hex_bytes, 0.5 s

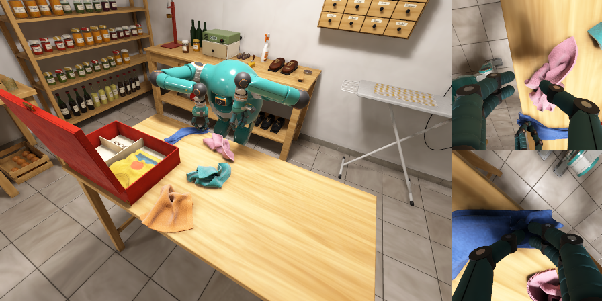R -114 693 1054, -1 100 -1, 97 1 24, 4, tips 0 -11 146, 12 10 147, -12 10 146. L 90 575 909, 0 100 1, -65 1 -76, 35, tips 0 27 145, 12 -25 147, -12 -26 147. Base. Camera 714, 3 63 78, 100 -5 0

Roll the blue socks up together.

7F98087138428147FF9D68006EB7F28008FD7EF800900800800800800800800800B9C800800800800800800800800800800800800
